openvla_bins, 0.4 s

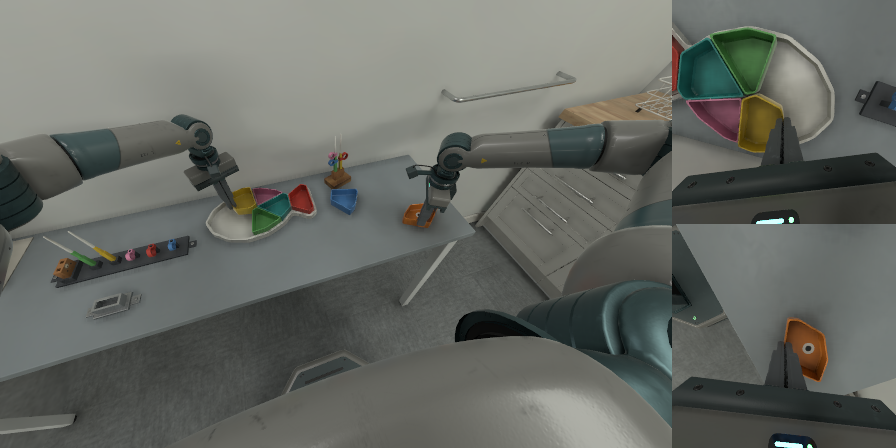R 278 -10 729, 0 61 79, 23 -77 59, 2. L -353 -67 754, 0 61 80, -71 56 -43, 2. Base. Camera 604, 0 -61 -79

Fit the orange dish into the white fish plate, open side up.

128 123 122 128 128 128 0 128 130 131 127 128 128 34 128 128 128
